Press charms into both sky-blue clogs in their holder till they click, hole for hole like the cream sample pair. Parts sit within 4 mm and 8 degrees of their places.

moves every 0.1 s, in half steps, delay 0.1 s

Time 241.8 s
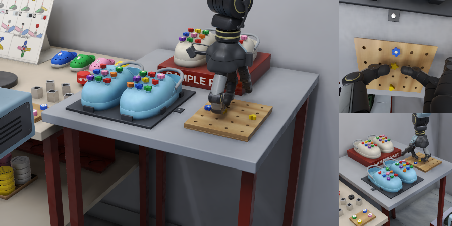C523 R536627559500600500539500592024t500475658i530624657m500522660r470625657e476473509

hold
hold
hold
Rt500501500m500498500
Rt500504500m500495500
Rm500495500
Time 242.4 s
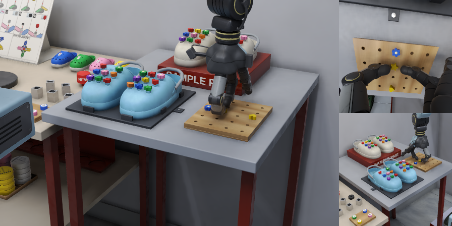C523 R536628559500600500539500592023t500475658i530624657m500521660r470625657e476474509

Rt500504500m500495500
Rt500504500m500495500
Rm500495500
Rt500504500m500495500
Rt500501498i500499501m500497498
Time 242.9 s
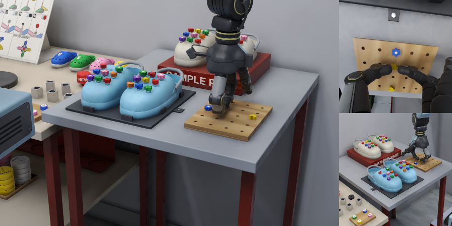C523 R536628559500600500539500592012t500480659i530624657m500515661r470625657e476474509

Ri500494505m500496497r500496504
Rt500501498i500493506r500493506
Rt500504498i500492506m500495498r500492506
Ri500492506r500494505
Ri500492505r500494505
